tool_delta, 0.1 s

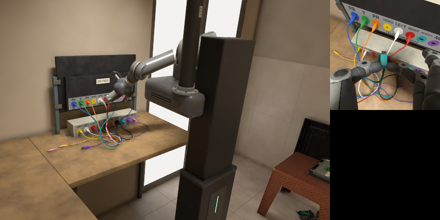R -272 456 1405, -58 74 34, 48 -3 88, 9, tips 0 -19 159, 30 95 176, 0 13 161, -30 95 176. Base. Camera 675, 3 33 94, 100 -8 0

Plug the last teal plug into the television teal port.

R505538508488499513491t500524483i500500500m500466473r500500500 B500500500
